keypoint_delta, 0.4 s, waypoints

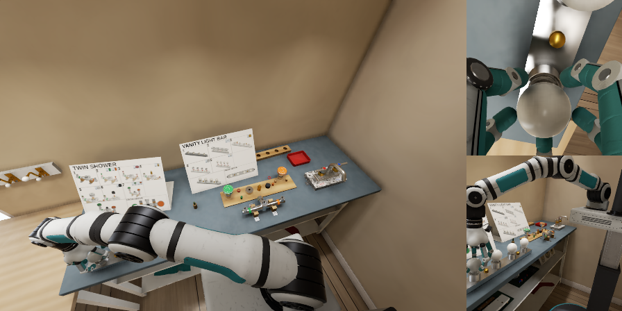R -565 816 212, 0 100 0, -36 0 -93, 60, tips 0 -38 146, 36 -12 147, 23 31 146, -22 30 147, -36 -12 147. Base. Camera 910, 0 72 69, 100 0 0

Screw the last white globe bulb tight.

R500499500434501495567501503t500501500i499501500m499500500r500500500l500500500 B500500500
